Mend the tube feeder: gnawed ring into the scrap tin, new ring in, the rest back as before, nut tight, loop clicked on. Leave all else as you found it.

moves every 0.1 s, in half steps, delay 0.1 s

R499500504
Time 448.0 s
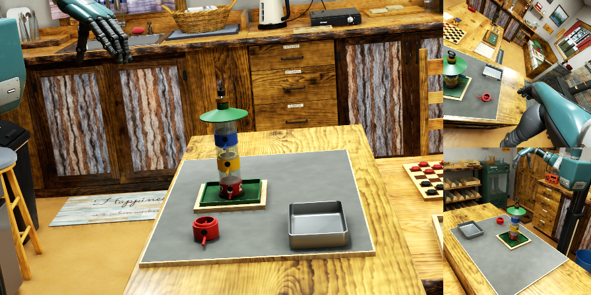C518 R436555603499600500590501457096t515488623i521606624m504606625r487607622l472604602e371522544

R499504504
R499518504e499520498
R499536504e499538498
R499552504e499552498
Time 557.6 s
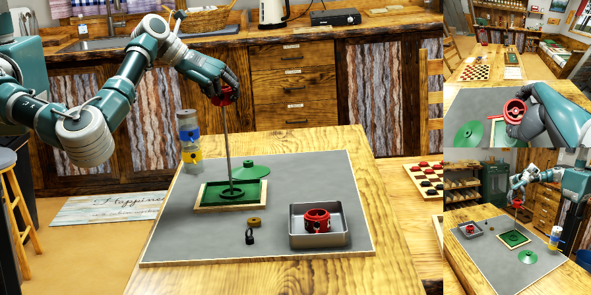C518 R493595654524587543587500451049t515514624i524578625m507579625r490543555l478542551e424591579

R497574503
R497576503
R497576503
R498576501t503518498i498491499m499491499
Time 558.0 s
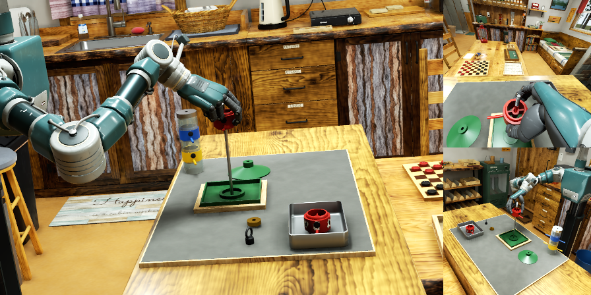C518 R493610654524587543587500451049t515514624i524578625m507579625r490543555l478542551e420599577

R498576501e475540499
R498576501
R497576503
R497578503
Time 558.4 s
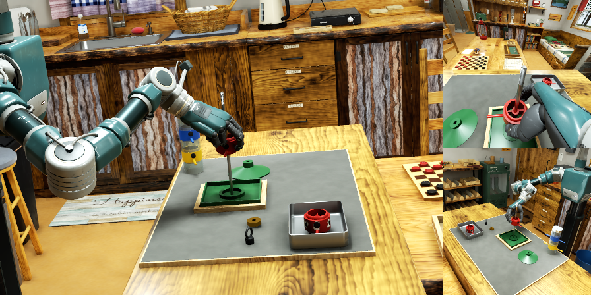C518 R493626654524587543587500451049t516514625i523578625m506579626r490543555l478542551e415606577

R499576504
R499574502
R498568501t500518497
R498552501
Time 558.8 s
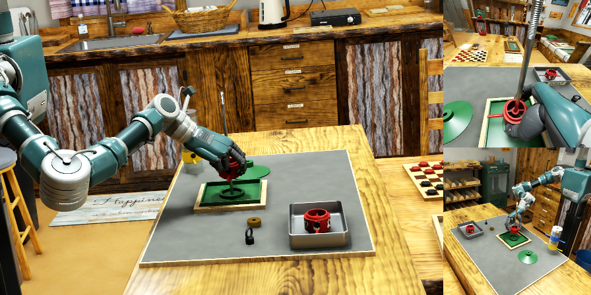C518 R493640654524587543587500451049t516514625i523578626m506579626r490543555l478542551e412611578

R498534501
R499522502
R499518502
hold
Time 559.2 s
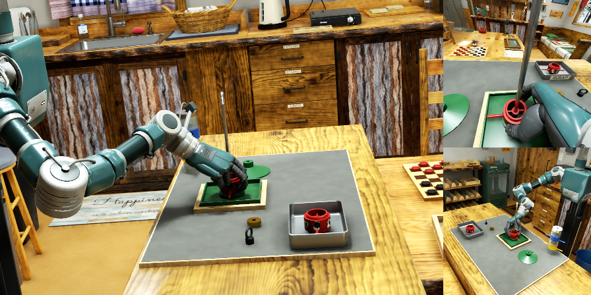C518 R493649654524587543587500451049t516514625i523578626m506579626r490543555l478542551e410614578

R497504503
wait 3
Rt500509499i500495499m500496499
Rt500501500i500500501m500499500
Rt500499500i500501500m500501500
Rt500499500i500502500m500502500
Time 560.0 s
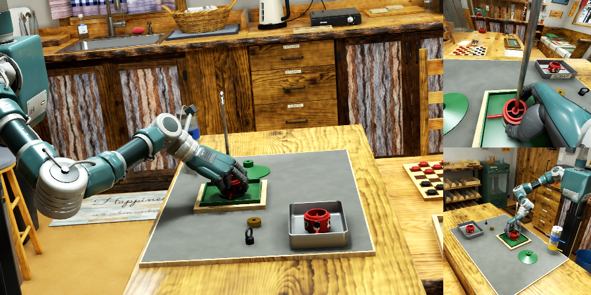C518 R493649654524587543587500451052t516513625i524579626m506580626r490543555l478542551e410614578

Rt500498500i500502500m500502500
Rt500497500i500503500m500503500
Rt500496500i500503500m500503500
Rt500498500r500499502l500499501
R497490497t500496500i500505500m500505500r500498506l501498505
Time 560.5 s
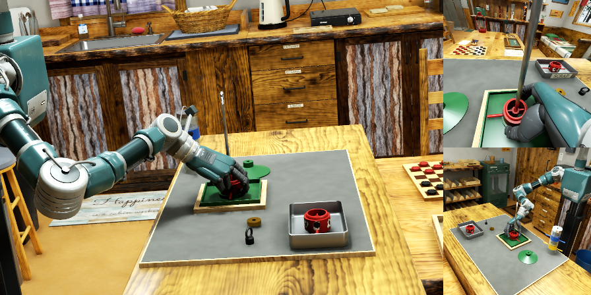C518 R492650654524587543587500451059t516509625i524583626m506584626r490543556l478542551e410614578

R492474490t499495500i500506500m500506500r500499504l500498504
R487452480r500499507l501498506
R481434470
R475428470500498500500t500498500i500502500m500501500r500499505l501499504
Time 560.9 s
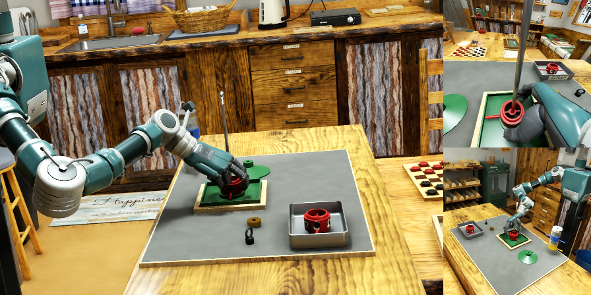C518 R491644651524587543587500451069t515505625i524589626m506589626r490540563l478539557e409610574

R467438476502496501500r500500502
R453458491506490500500
R433482509513482497500
R418500525520474495500
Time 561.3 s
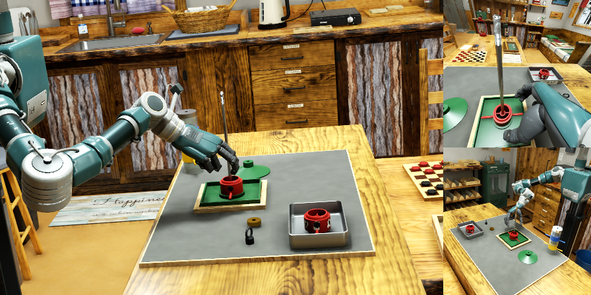C518 R483633647522586546589501455072t515503625i524590626m506590626r490540566l479539559e403606566

R417510539524472494500
R429516549524470494500
R445518558522470496500
R463518567522470496500
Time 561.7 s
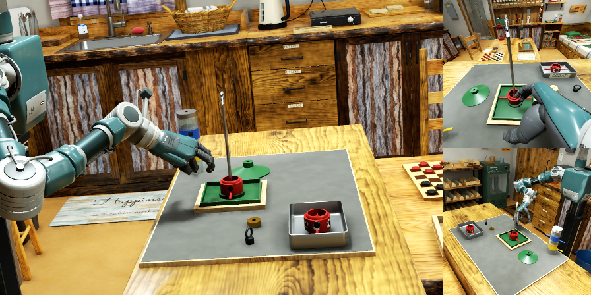C518 R468634655515576563596503473072t515503625i524590626m506590626r490540566l479539559e392607561

R479518575524470496500
R498520584524470494500
R512522592522472494500
R517530598518476495500
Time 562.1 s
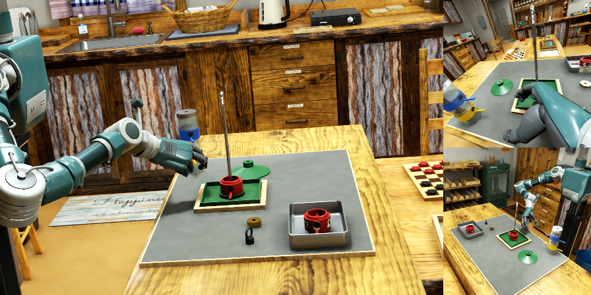C518 R464638671503564576600503495072t515503625i524590626m506590626r490540566l479539559e396613567

R514540599513482497500
R507548597509488498500
R500552591
R496546574502498499500
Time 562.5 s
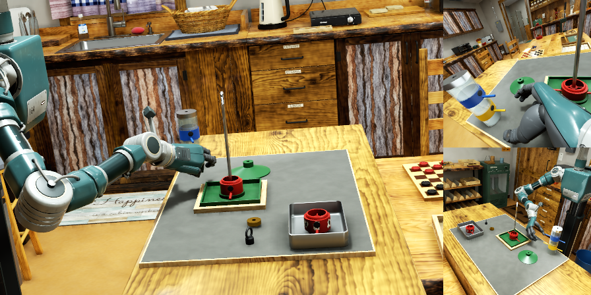C518 R467646691494558582600501507072t515503625i524590626m506590626r490540566l479539559e403623581

R495534555
R497520532
hold
hold
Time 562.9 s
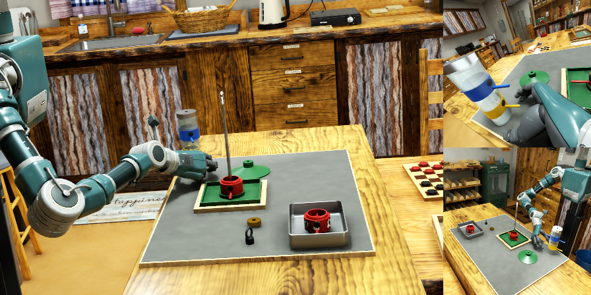C518 R466652701494557582600500507072t515503625i524590626m506590626r490540566l479539559e403629588

R498500499
hold
hold
hold
R496500514
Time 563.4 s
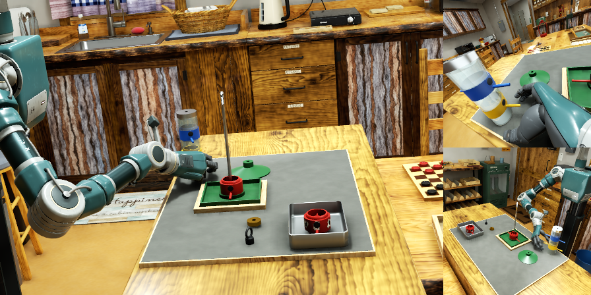C518 R466652701494557582600500507072t515503625i524590626m506590626r490540566l479539559e403629588

R495500528
R494500544
R495500550t500501500i500499500m500497500
R494498544t500507500i500494500m500492500
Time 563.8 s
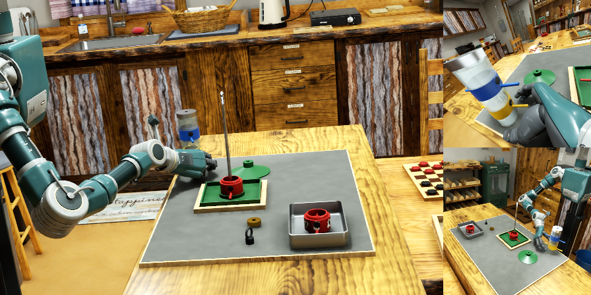C518 R466652708494557582600500507071t515503625i524590626m506589626r490540566l479539559e404632594

R495498532t500511500i500490500m500488500
R497500518t500510500i500490500m500490500
Rt500508500i500496500m500499500
Rt500500499i500502499m500500499
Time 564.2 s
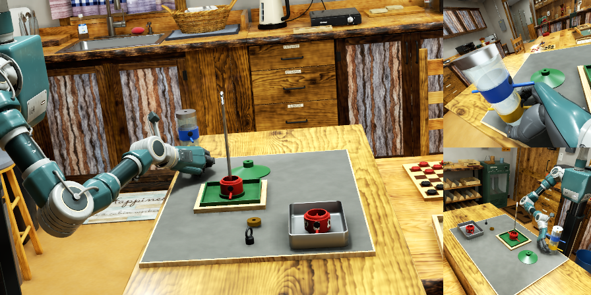C518 R465652712494557582600500507052t515513625i524580626m506580626r490540566l479539559e405633597

Rt501507499i500499499m500496498r500500498l500501498
Rt501514498i499494499m500491498r500500497l501500497
R499498502t501516498r500500497l501500497
Rt501520497i499490499m500487498r500500497l501501497
Rr500500497l501500497
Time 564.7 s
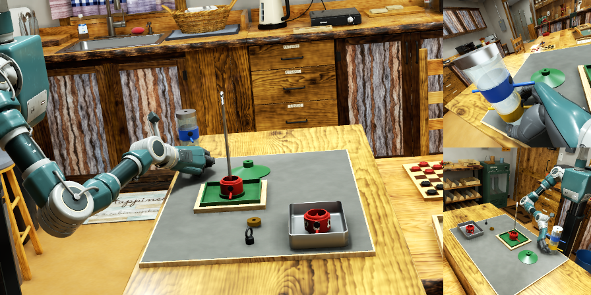C518 R465652712494557582600500507049t515515624i523579625m506579625r490540562l479539556e405633597

Rr500500497l500500498
Rr500500497l500500498
Rr500501497l500501498
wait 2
R498484501t501521496r500501498l500501499
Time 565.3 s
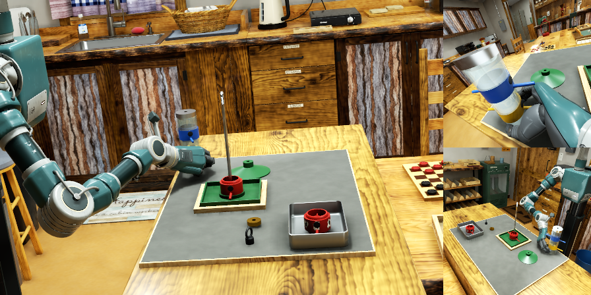C518 R465652712494557582600500507049t515514624i523578625m506578625r490541558l479540552e405633597

R498464499
R505436491500502500500
R510416478500504500500r499501499l500501499
R516404465500506500500
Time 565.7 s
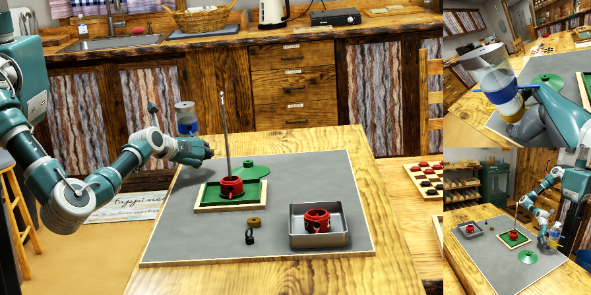C518 R467641710495557582600500505048t514515624i523578625m506578626r490542556l478541551e408630595

R515402459500508500500
R519402453500508500500
R519402453500508500500
R521402452500508500500
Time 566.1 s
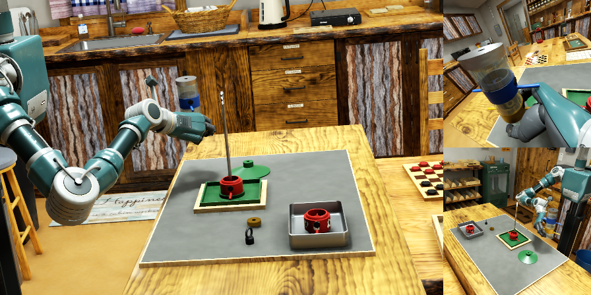C518 R471622700500557582600501500048t514515624i523578625m506578626r490542556l478542551e413621589

R521404454500508500500
R522406450498508499500
R523410446498510499500
R525412440500510500500
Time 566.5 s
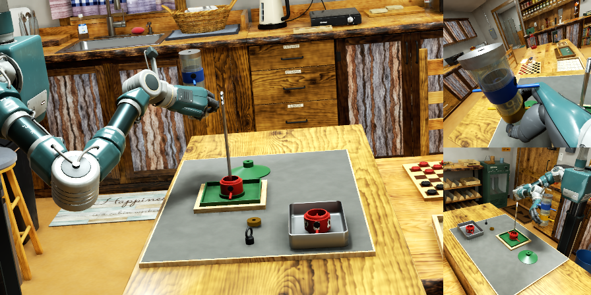C518 R475606691504558582600501495048t514515624i523578625m506578626r490542556l478542551e416613584

R528416435500508500500t503520497m500487497r500501500
R532424430500508500500
R535430426500510500500
R536440421500510500500
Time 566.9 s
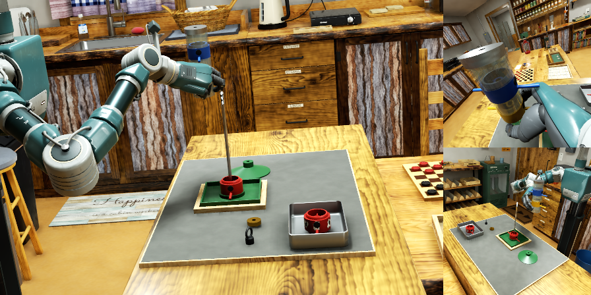C518 R483588675510557581599501487048t515515624i523578625m506578626r490543556l478542551e417600575

R537448417500510500500
R537462417498508499500
R534476422499508498500
R526502443
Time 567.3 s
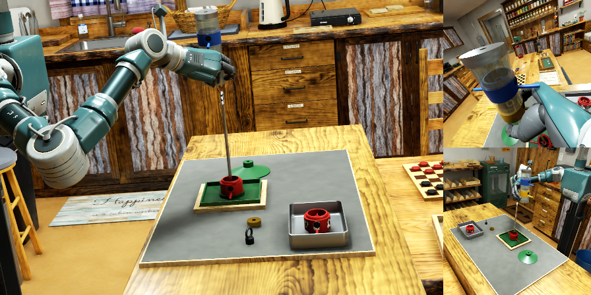C518 R491580658515558580598500481048t516515624i523578625m506578626r490543556l478542551e413594568

R515526467500504500500
R505548489
R501558498
R498552501
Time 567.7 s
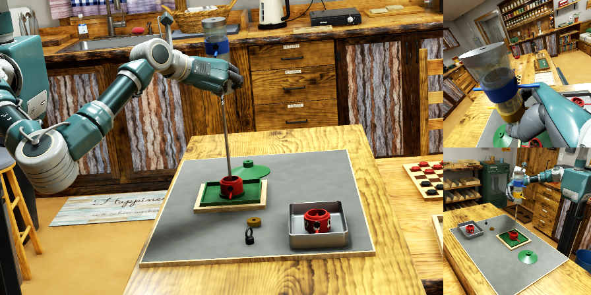C518 R493588653516558580598501480048t516514624i523578625m506578626r490543556l478542551e408597566

R497536503
R497516503t500521496i500492499
hold
hold
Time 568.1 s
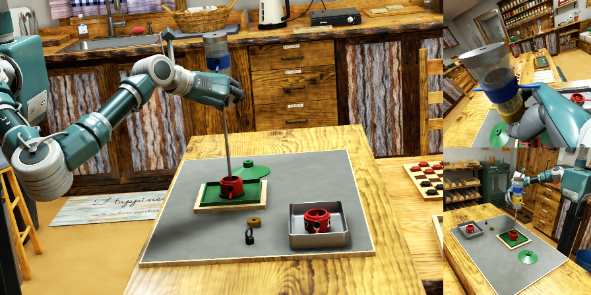C518 R493594653517558580598500479048t515515624i524578625m506578626r490543556l478542551e407599565

hold
R497498503
hold
hold
hold
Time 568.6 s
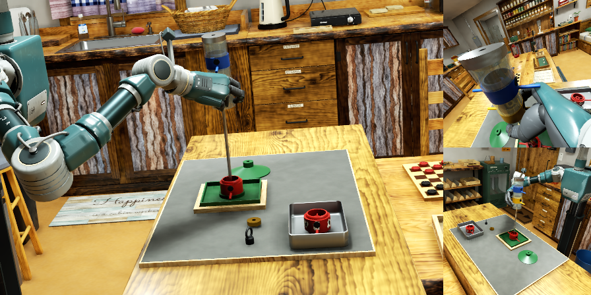C518 R493594653517558580598500479048t514515624i524578625m506578626r490543556l478542551e407599566

Rt502520497
R497498503
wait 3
R497498503498500499500
R497498503498500501500
R499498504496500501500
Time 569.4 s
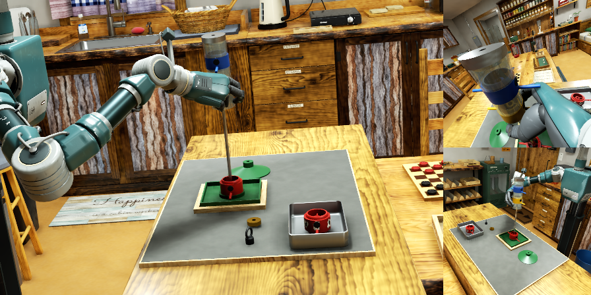C518 R493594654516558580598501480048t515514624i524578625m506578626r490543556l478542551e407599566

R499498504496500501500t503521496
R499500504496500501500
R497502503
R498506501
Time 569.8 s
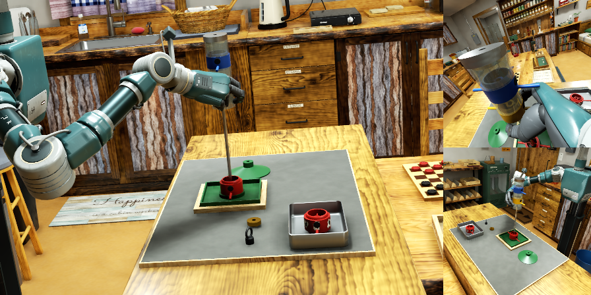C518 R493594654516560578598501480048t516515624i524578625m506578626r490543556l478542551e408598566

R498508501
R498510501
R498506501
R497502503
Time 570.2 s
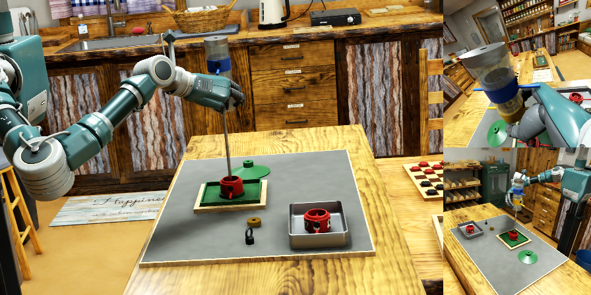C518 R493596654516560578598501479048t516515624i524578625m506578626r490543556l478542551e407599566

hold
hold
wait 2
R498506501498500499500
R498518501496500501500
